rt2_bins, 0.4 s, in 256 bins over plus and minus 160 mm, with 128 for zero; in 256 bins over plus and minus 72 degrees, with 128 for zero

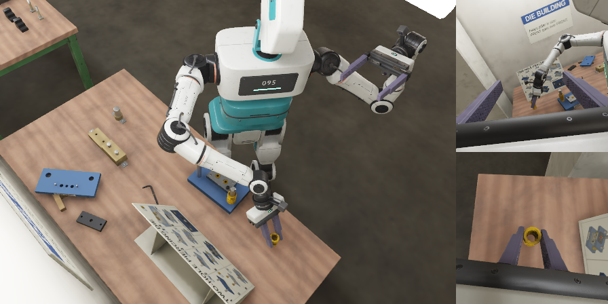R 601 -30 81, 47 25 -85, 47 -88 0, 34. L 282 251 491, 51 -85 -15, -85 -47 -22, 128. Base. Camera 964 -344 1283, -52 15 -84, 16 98 7

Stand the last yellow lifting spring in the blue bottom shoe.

0 88 72 147 128 128 151 206 128 128 128 128 128 128 0 128 128 128
